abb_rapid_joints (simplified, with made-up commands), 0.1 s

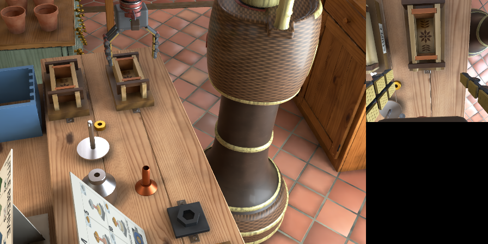R joints -38 12 39 99 -1 30 106, 423 302 175, 0 -1 -100, -93 -38 0, 126. Torso joints 383. Base. Camera 182 1433 941, 5 -75 -66, -99 -11 5
MoveAbsJ [-37.7,11.7,39.4,98.6,-0.9,30.1,106.5], v10, fine, tool0;
g_MoveTo 126.1;
Set_torso [383.1];
Set_base [0.0,0.0,0.0];

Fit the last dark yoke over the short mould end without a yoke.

Stop;
